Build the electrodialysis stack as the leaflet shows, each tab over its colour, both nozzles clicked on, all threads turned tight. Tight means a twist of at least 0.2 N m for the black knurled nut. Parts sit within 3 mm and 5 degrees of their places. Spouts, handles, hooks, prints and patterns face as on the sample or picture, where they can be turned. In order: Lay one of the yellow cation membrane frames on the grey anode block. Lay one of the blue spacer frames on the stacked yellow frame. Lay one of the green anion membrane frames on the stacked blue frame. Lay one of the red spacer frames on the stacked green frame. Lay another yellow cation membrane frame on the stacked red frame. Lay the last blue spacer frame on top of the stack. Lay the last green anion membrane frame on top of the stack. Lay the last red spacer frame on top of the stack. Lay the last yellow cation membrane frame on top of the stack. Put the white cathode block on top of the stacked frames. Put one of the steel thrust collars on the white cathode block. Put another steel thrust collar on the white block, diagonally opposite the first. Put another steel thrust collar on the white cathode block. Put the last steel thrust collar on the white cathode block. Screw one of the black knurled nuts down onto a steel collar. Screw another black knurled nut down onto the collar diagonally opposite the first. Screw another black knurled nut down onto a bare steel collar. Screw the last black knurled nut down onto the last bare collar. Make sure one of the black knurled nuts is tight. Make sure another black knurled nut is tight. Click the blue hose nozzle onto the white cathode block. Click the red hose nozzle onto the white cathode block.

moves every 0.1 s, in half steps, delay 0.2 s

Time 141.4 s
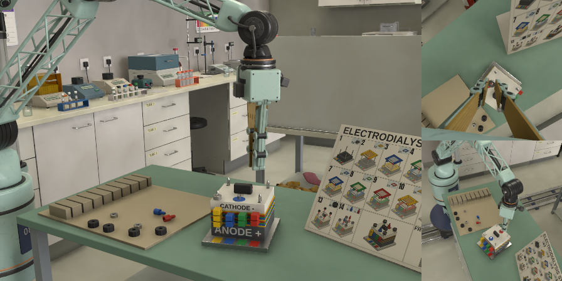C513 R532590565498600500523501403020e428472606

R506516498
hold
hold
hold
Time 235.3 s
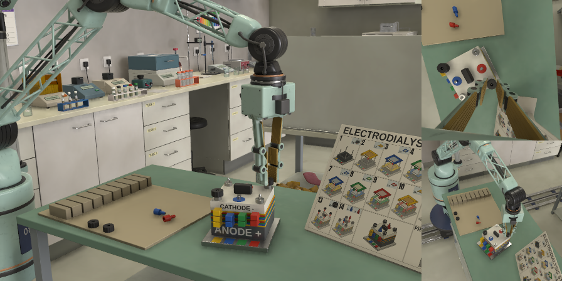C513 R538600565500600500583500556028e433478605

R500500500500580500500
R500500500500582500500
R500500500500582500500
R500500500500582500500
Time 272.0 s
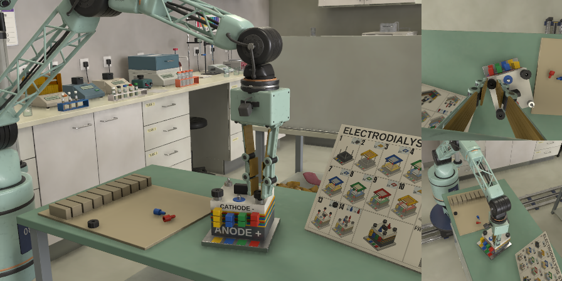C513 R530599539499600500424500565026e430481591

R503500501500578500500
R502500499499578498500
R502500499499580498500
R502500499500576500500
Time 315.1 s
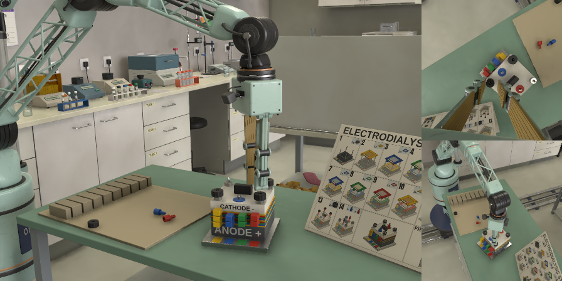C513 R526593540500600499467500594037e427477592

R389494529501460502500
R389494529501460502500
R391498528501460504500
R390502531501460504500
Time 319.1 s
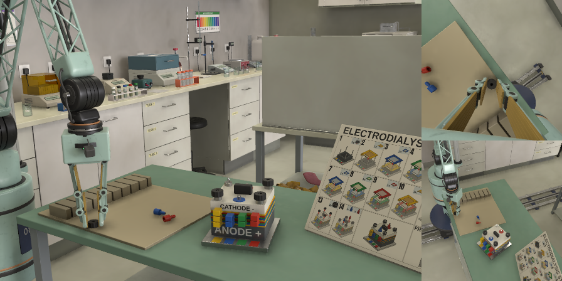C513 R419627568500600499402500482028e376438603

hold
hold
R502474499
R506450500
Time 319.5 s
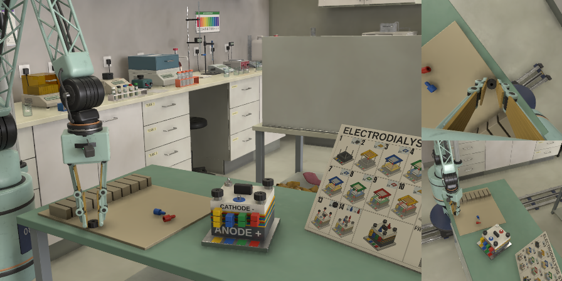C513 R419627568500600499402500482028e376438603

R526440501500490500500
R552452502502478499500
R574460504503468501500
R585462504500464500500
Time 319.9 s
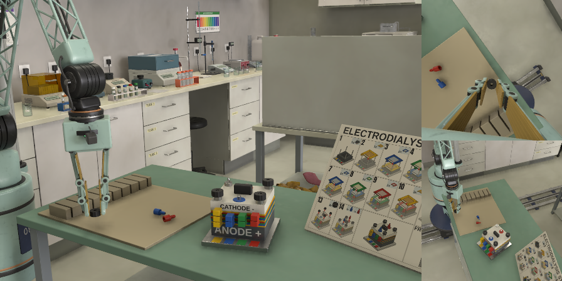C513 R422618568500600499403500477028e371435607

R591464504500462500500
R593462503501460497500
R593462503503460497500
R591462504501462497500
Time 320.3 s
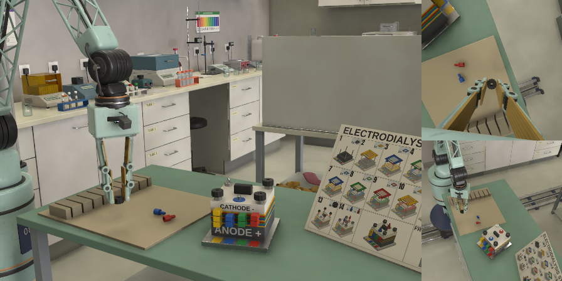C513 R440610569499600499412498453028e375436611

R591464504501462497500
R594464505500460496500
R593464503500460496500
R591462504501462497500
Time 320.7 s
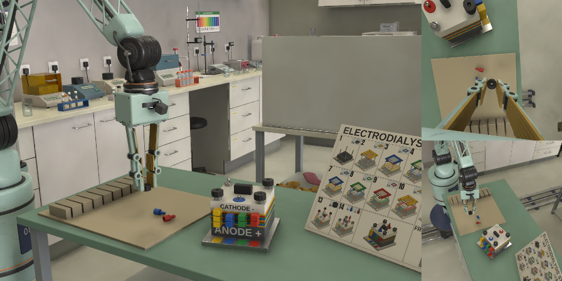C513 R458602570499600499428499431028e382438613

R587466504501462497500
R582470503501462497500
R578474503500462496500
R578480503500462496500
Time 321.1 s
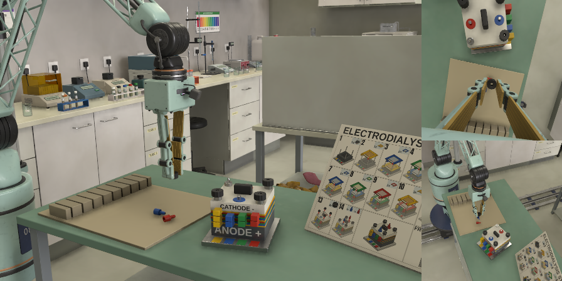C513 R477594571499600500450499413028e390442613

R581484504501460497500
R585488504499462498500
R582494503499462498500
R574498502499462496500
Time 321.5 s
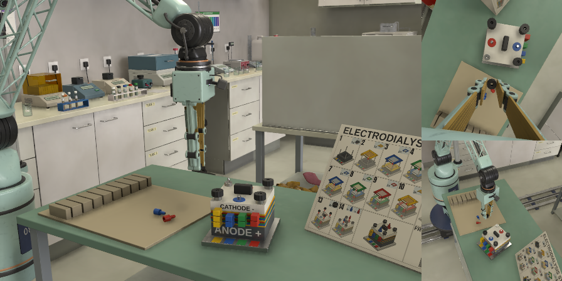C513 R493590572499600500476500403028e398446613

R560504501500464496500
R548510501500468496500
R535522502501478497500
R524532502
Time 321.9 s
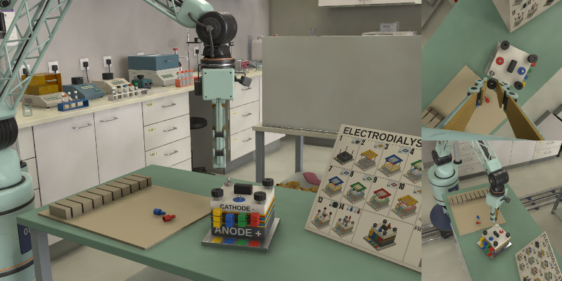C513 R507589572499600500503500400028e408453612

R513528500499498498500
R504514500
hold
hold
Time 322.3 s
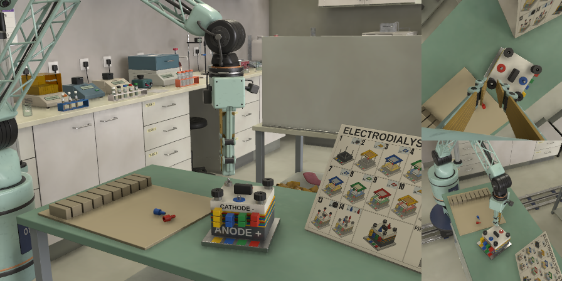C513 R511594572499600500510500400028e413457611

R500508500
R501514502
R501518502
R501514502
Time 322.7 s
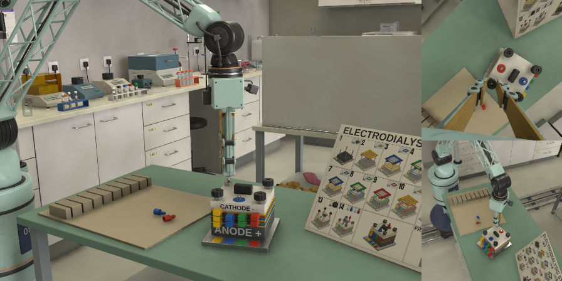C513 R512595573500600500510500400028e413457611

R502512499
R502512499
hold
hold
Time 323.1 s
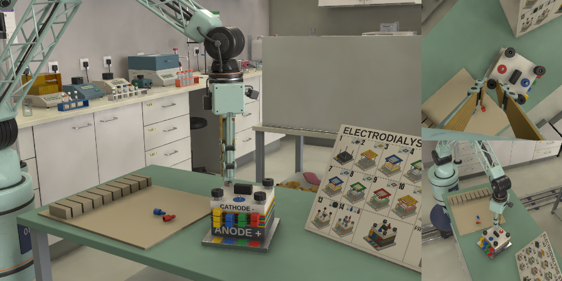C513 R512599573500600500510500400028e415458611

R499502498500506500500
R499502498500514500500
R499504498500538500500
R499504498500562500500
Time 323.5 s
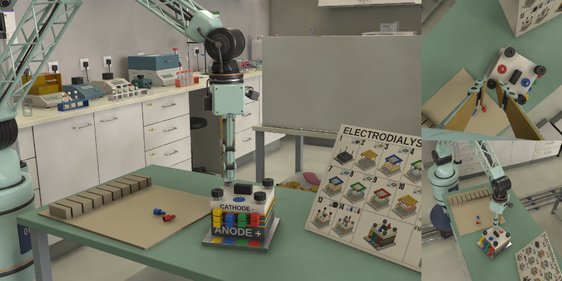C513 R512599573500600500507500400028e415458611

R499504498500576500500
R499504498500580500500
R499504498500580500500
R499504498500580500500
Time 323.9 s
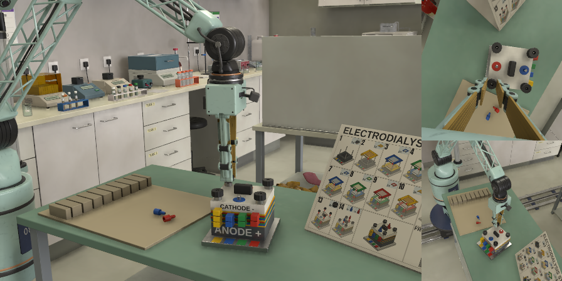C513 R512599573500600500464500407028e415458611

R499504498500578500500
R499504498500578500500
R499504498500580500500
R499504498500580500500
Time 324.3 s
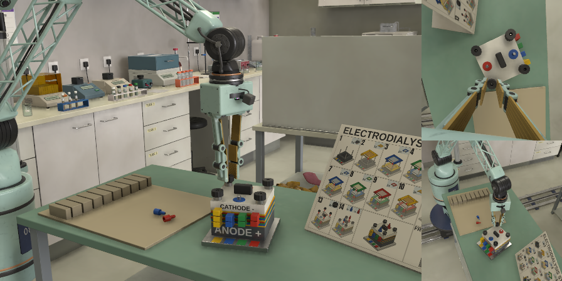C513 R512599573500600500424500435028e415458611

R499504498500578500500
R499504498500578500500
R499504498500580500500
R499504498500580500500
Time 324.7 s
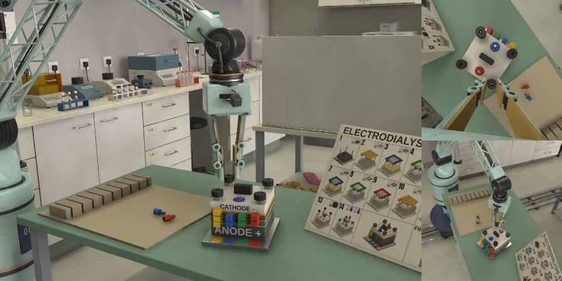C513 R512599573500600500400500492028e415458611

R499504498500580500500
R499504498500578500500
R499504498500578500500
R499504498500580500500
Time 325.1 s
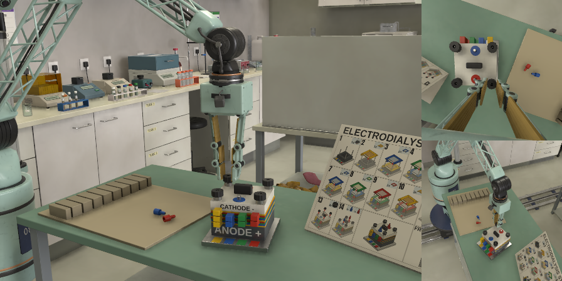C513 R512599573500600500408500540028e415459611

R499504498500580500500
R499504498500580500500
R499504498500580500500
R499504498500580500500
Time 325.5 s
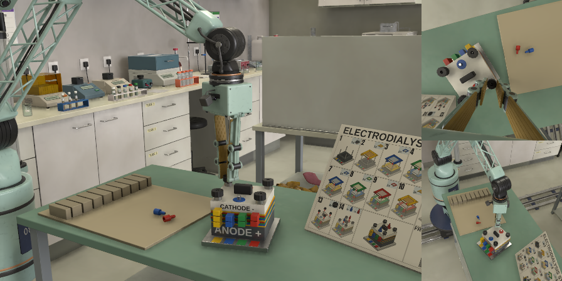C513 R512599573500600500450500586028e415459611

R499504498500578500500
R499504498500574500500
R499504498500548500500
hold
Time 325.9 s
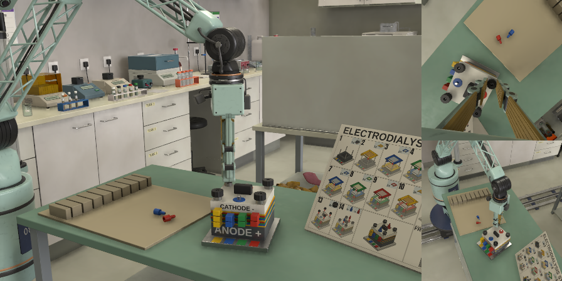C513 R512599573500600500503500600028e415459611

hold
hold
R500500500
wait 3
R499502498500494500510
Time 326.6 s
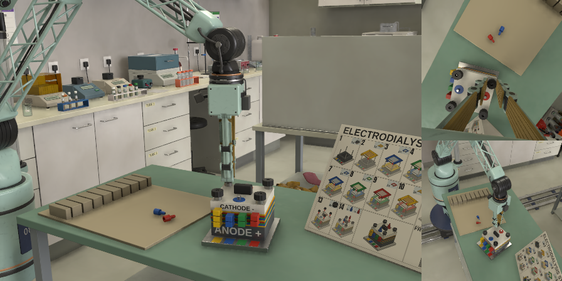C513 R512599573500600500518500598028e415459611

R499502498500486500507
R499504498500460500500
R500502500500434500500
R500500500500420500500
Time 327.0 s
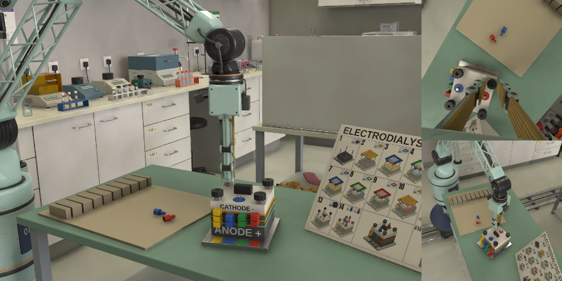C513 R512599573500600500513500599034e415459611

R500498500500420500500
R500500500500420500500
R501500502500418500500
R501500502500418500500
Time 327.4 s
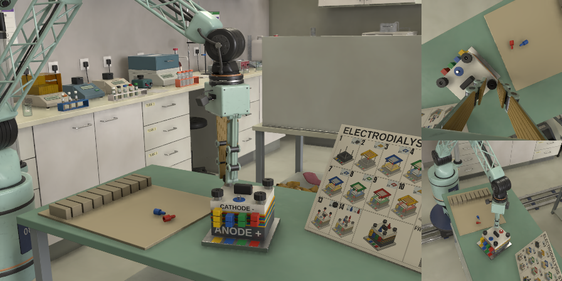C513 R512599573500600500456500590035e415459611

R500500500500420500500
R500500500500420500500
R500500500500420500500
R500500500500418500500
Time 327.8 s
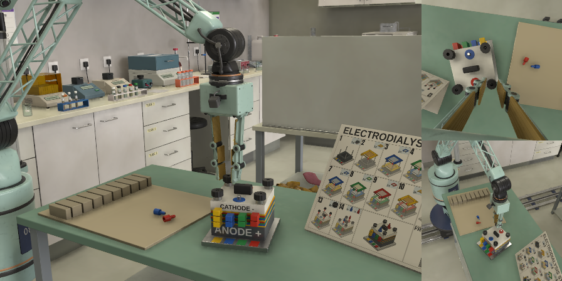C513 R512599573500600500414500551035e415459611

R500500500500418500500
R500500500500420500500
R500500500500420500500
R500500500500420500500
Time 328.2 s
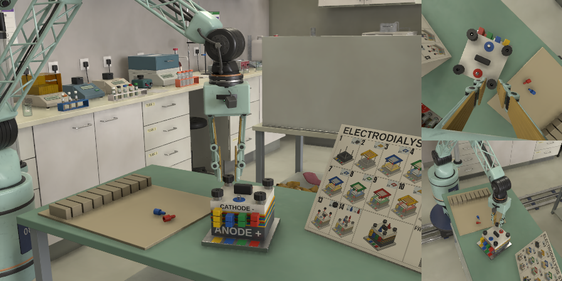C513 R512599573500600500400500494035e415459611

R500500500500418500500
R500500500498420501500
R500500500498420501500
R500500500500420500500
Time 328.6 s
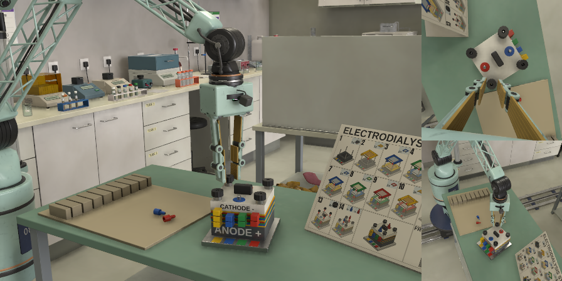C513 R512599573500600500420500440035e415459611

R500500500500418500500
R500500500500418500500
R501500502500420500500
R500500500500420500500
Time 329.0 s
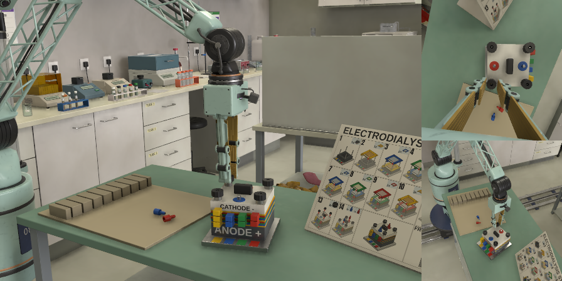C513 R512599573500600500466500406035e415458611

R500500500500420500500
R500500500500420500500
R500500500500420500500
R498500501500418500500
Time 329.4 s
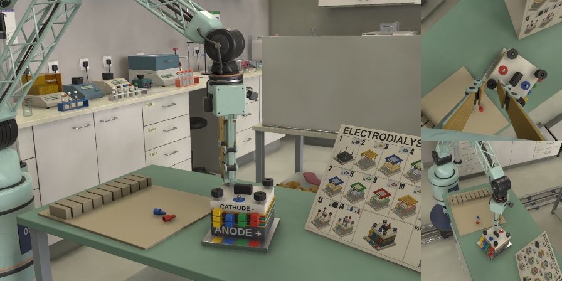C513 R512599573501600500523500403035e415458611

R500500500500418500500
R500500500500420500500
R500500500500420500500
R500500500500418500500
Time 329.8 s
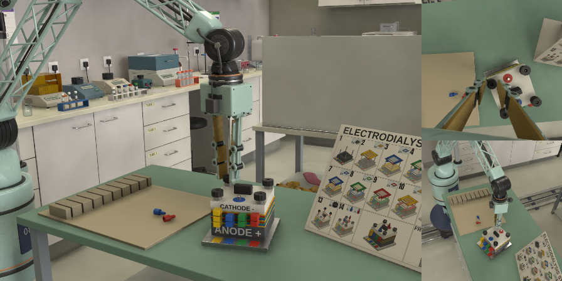C513 R512599573501600500568500427035e415458611

R500500500500420500500
R500500500500420500500
R500500500500420500500
R500500500500418500500
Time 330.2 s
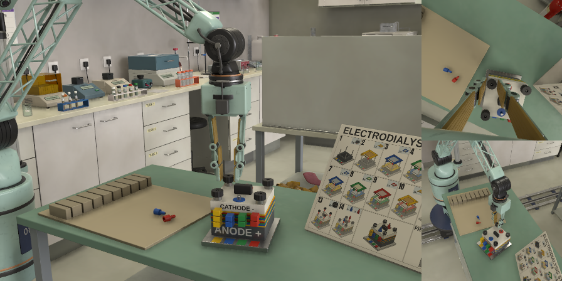C513 R512600573500600501599500483035e415459611

R500500500500418500500
R500500500500420500500
R500500500500420500500
R500500500500420500500
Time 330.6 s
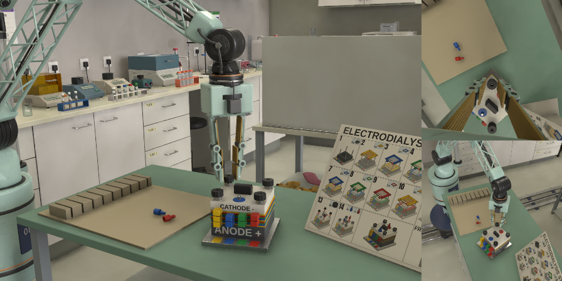C513 R512599573500600501591500541035e415459611

R500500500500424500500
R500500500500452500500
R500500500500482500500
R500500500
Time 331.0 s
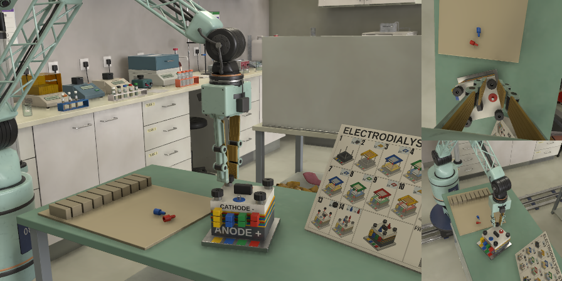C513 R512599573500600500557500582035e415459611

hold
R500500500500502500489
R500500500500504500500
R500500500500514500500
R500500500500540500500
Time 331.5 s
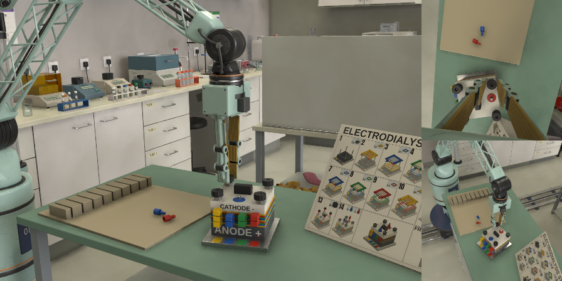C513 R512599573500600500554500584035e415459611

R500500500500566500500
R500500500500578500500
R500500500500580500494
R500500500500582500500
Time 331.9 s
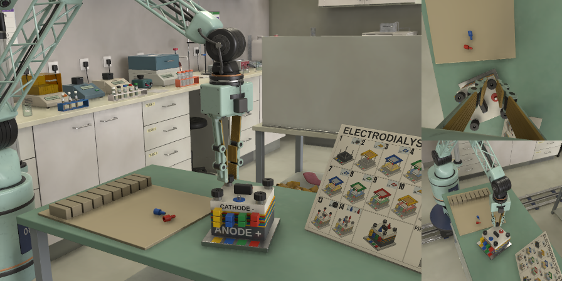C513 R512599573500600500579500561028e415459611

R500500500500582500500
R500500500500580500500
R500500500500580500500
R500500500500582500500
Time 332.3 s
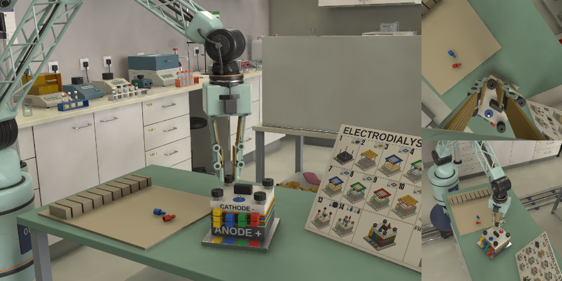C513 R512600573500600501600500507027e415459611

R499500498500582500500
R499500498500582500500
R500500500500580500500
R498500501500580500500
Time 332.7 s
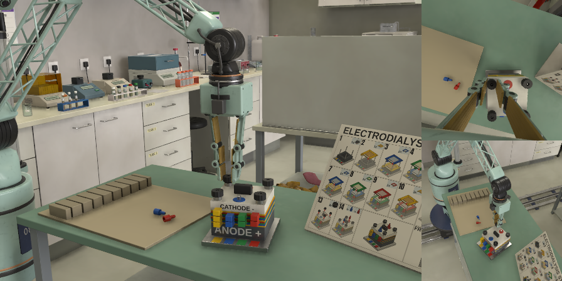C513 R512600573500600500590500457027e415459611

R498500501500580500500
R497500499500582500500
R498500501500582500500
R498500501500582500500
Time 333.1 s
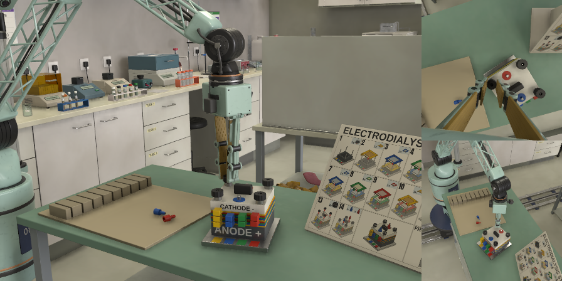C513 R512600573501600500546500411027e415458611

R498500501501580502500
R498500501501580502500
R498500501500580500500
R498500501500582500500
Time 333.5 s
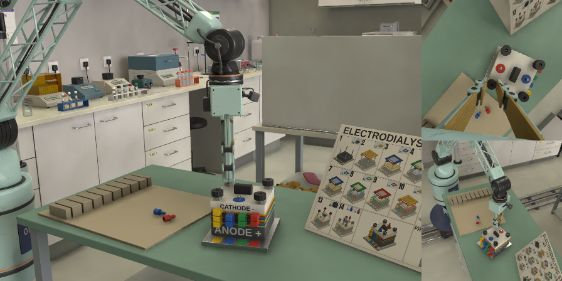C513 R512600573501600500489500401027e415458611

R498500501501582502500
R498500501501582502500
R498500501500580500500
R498500501500580500500
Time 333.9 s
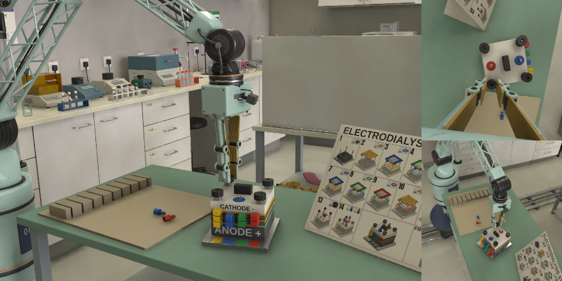C513 R512600573500600500436500423027e415458611

R498500501500580500500
R498500501500582500500
R499500503500582500500
R499500503500582500500
